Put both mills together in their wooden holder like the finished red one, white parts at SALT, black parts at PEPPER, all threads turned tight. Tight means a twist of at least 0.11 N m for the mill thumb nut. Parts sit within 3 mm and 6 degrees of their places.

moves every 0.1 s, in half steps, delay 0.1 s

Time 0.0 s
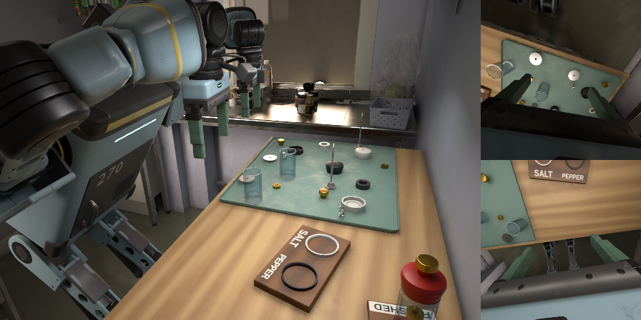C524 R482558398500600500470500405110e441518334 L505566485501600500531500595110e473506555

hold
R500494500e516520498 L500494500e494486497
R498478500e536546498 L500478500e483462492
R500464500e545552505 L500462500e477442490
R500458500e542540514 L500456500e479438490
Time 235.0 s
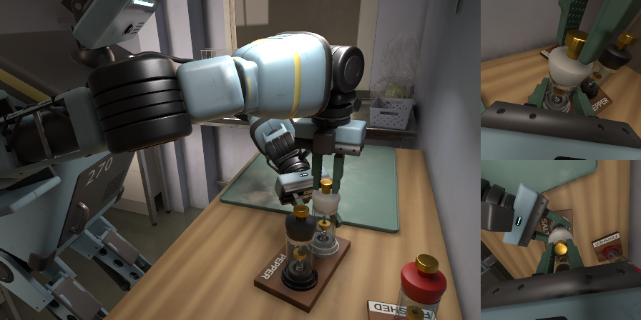C524 R535576382500600500585500447023e470523340 L536596378528541413405500470046e503564501

hold
hold
R500500500500450500512
R500496500500402500500
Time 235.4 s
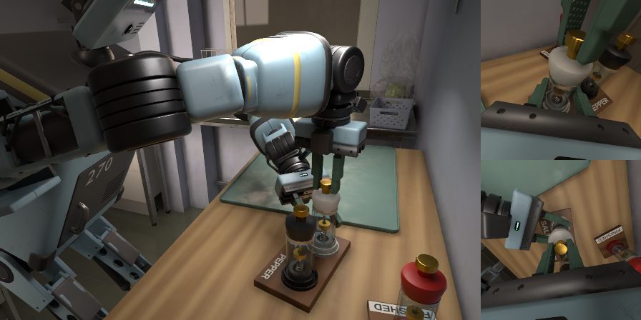C524 R535576382500600500584500446024e470522340 L536596378528541413405500470046e503564501

R500496502500382500500e504506502
R500498500500382500500
R500498500500380500500
R500500500500380500500
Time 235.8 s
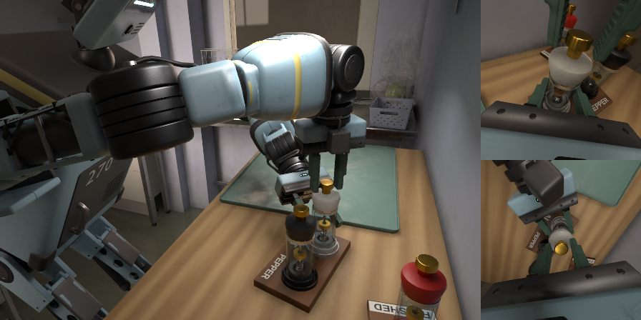C524 R535576382500600500596500529035e470524339 L536596378528541413405500470046e503564501

R500500500500382500500
R500500500500382500500
R502500500500382500500
R500502500500382500500
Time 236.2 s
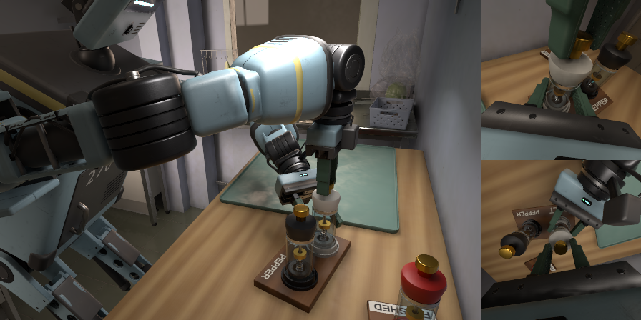C524 R535576382500600500539500592035e471527339 L536596378528541413405500470046e503564501

R500500500500380500500
R500500500500380500500e498500498
R500500500500382500500
R500500500500382500500
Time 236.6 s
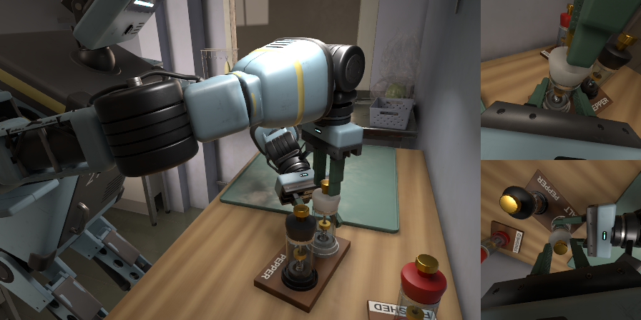C524 R535576382500600500453500588035e471528339 L536596378528541413405500470046e503564501

R500500500500380500500
R500500500500380500500
R500500500500382500500
R500500500500382500500
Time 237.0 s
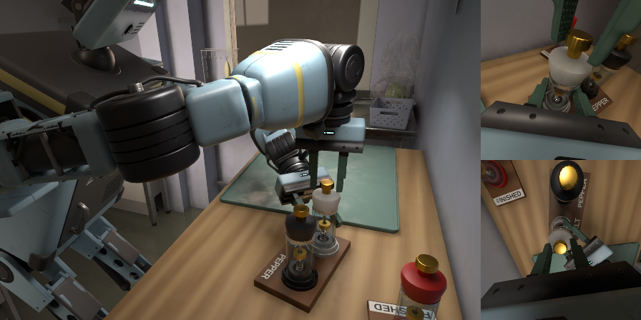C524 R535576383500600500402500520035e472530338 L536596378528541413405500470046e503564501

R500500500500382500500
R500500500500382502500
R500500500500380502500
R500500500500380500500
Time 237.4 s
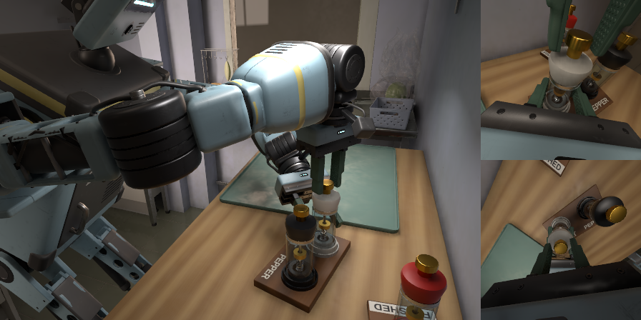C524 R535576382499600500422499438035e472532338 L536596378528541413405500470046e503564501

R500500500500382500500
R500500500500382500500
R500500500500380500500e500500500
R500500500500388500500
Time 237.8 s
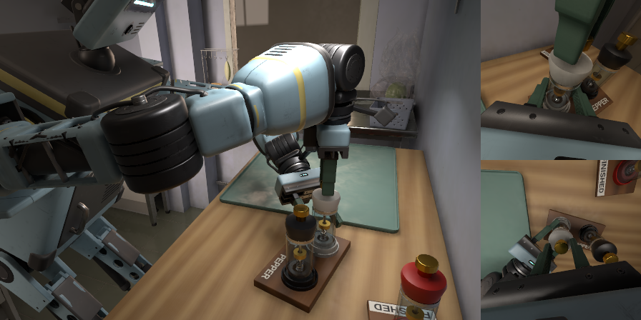C524 R535576383500600500499500400035e472533339 L536596378528541413405500470046e503564501

R500500500500430500500
hold
hold
R500500500500500500500
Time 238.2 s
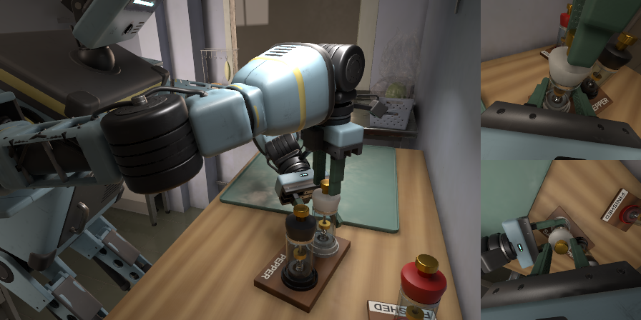C524 R535576382500600500540500408035e472533338 L536596378528541413405500470046e503564501

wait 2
R500504500500550500481
R500506500500598500500
R500506500500618500500
R500504500500618500500
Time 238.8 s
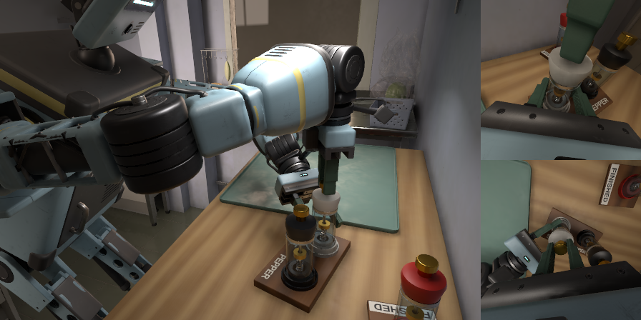C524 R535576383500600500495500400023e472533338 L536596378528541413405500470046e503564501

R500504500500618500500e498492500
R500504500500620500491
R500504500500620500500
R500504500500620500500
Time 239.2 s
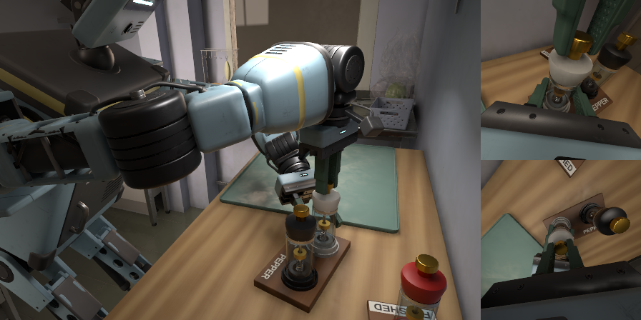C524 R535576383500600500420500440023e472532338 L536596378528541413405500470046e503564501

R500504500500620500500
R500504500500620500500
R500504500500618500500e498492500
R500504500500618500500
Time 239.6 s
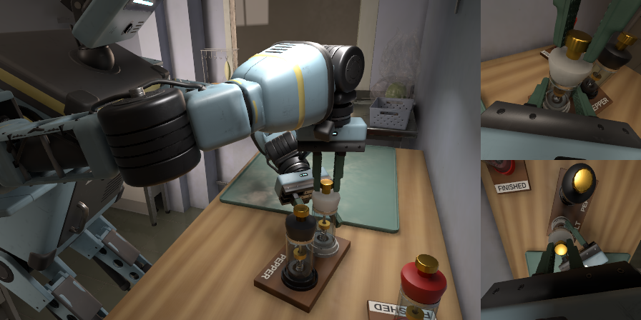C524 R535576382500600500403500524023e472531338 L536596378528541413405500470046e503564501

R500504500500620500500
R500504500500620500500
R500504500500620500500
R500504500500618500500e498486502
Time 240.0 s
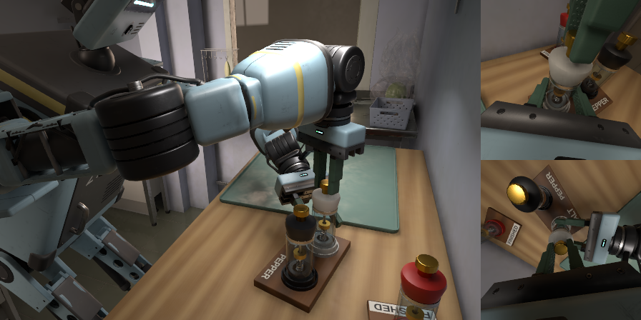C524 R535576382500600500456500590023e472529339 L536596378528541413405500470046e503564501

R500506500500618500500
R500504500500620500500
R500504500500620500500
R500506500500620500500
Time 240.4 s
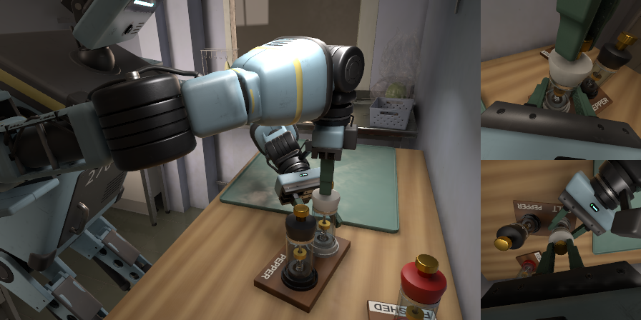C524 R535576382500600500542500591023e471527339 L536596378528541413405500470046e503564501

R500506500500620500500
R500504500500618500500
R500506500500618500500
R500506500500620500500
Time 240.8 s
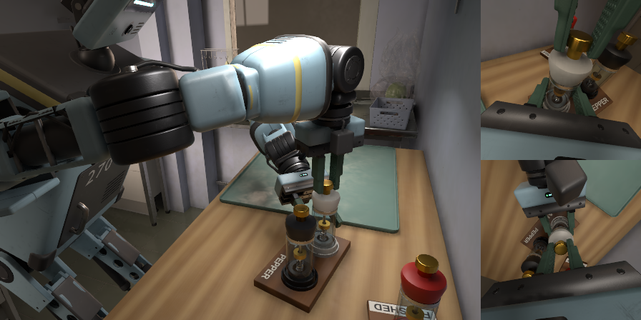C524 R535576382500600500597500526023e471525339 L536596378528541413405500470046e503564501

R500506500500620500500e501484508
R502506500500612500500
R500506500500570500500
R500504500500526500500
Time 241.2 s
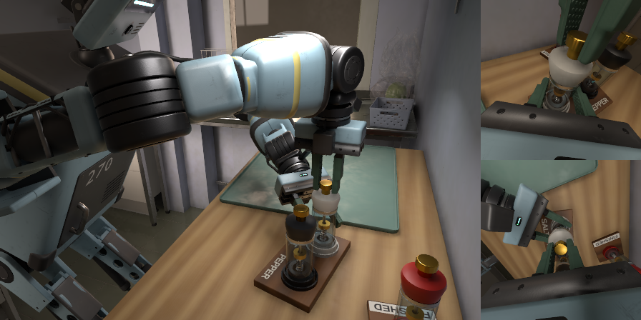C524 R535576382500600500585500447023e470522340 L536596378528541413405500470046e503564501

hold
hold
R500502500498450500512
R500500500498402500500
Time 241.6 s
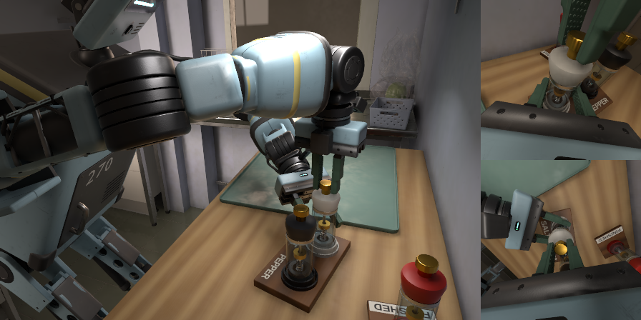C524 R535576382500600500584500446023e470522340 L536596378528541413405500470046e503564501

R500498500500382500500
R500498500500380502500
R500500500500380500500
R500500502500380500500
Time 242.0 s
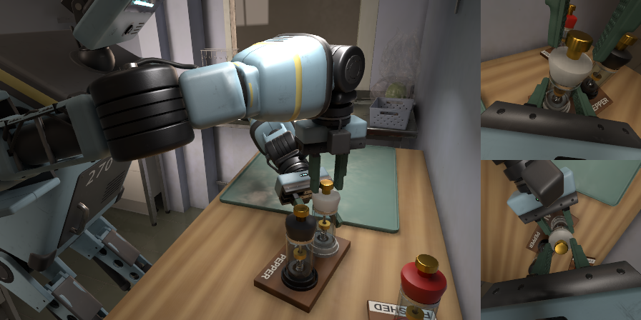C524 R535576382499600500596501529035e471525339 L536596378528541413405500470046e503564501

R500500500500382500500
R500500500500382500500
R500500500500382500500
R500500500500380500500
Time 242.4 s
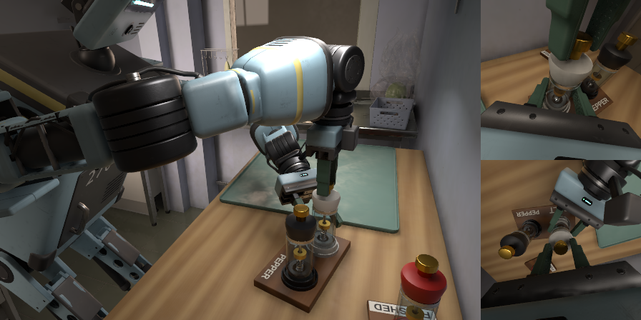C524 R535576382500600500539500592035e471527339 L536596378528541413405500470046e503564501

R500500500500380500500
R500500500500382500500e500504498
R500502500500382500500
R500500500500382500500
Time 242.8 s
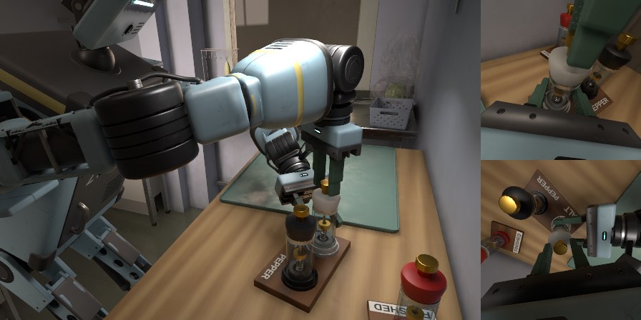C524 R535576382500600500454500589035e471529338 L536596378528541413405500470046e503564501

R500500500500382502500
R500500500500380500500
R500500500500380500500
R500500500500382500500
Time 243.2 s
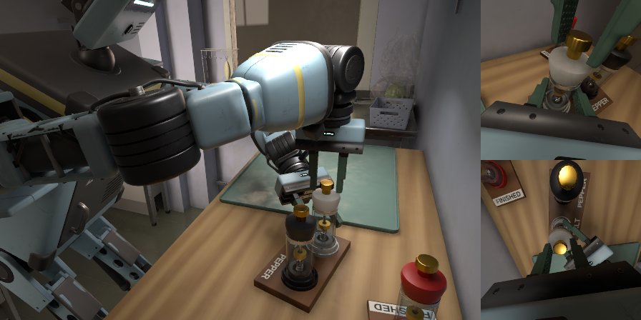C524 R535576382500600500402500520035e472531338 L536596378528541413405500470046e503564501

R500500500500382500500
R500502500500380500500
R500500500500380500500e500500500
R500500500500382502500
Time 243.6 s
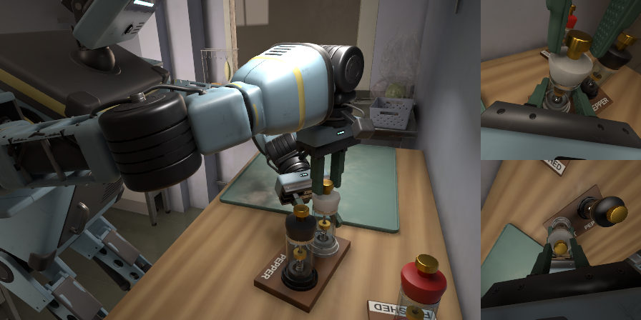C524 R535576382500600500422500437035e472532338 L536596378528541413405500470046e503564501

R500498500500382500500
R500500500500382500500
R500500500500380500500
R500500500500388500500
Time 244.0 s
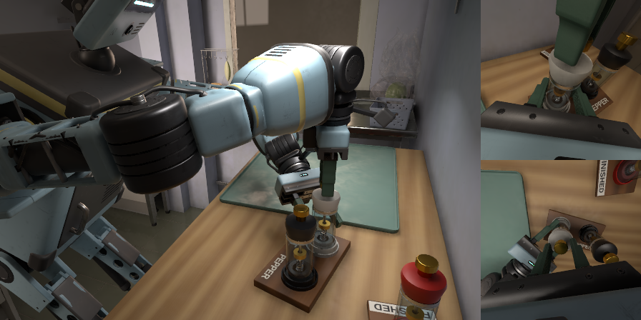C524 R535576382500600500498500400035e472533338 L536596378528541413405500470046e503564501

R500500500500430500500
hold
R500500500498496500500
hold
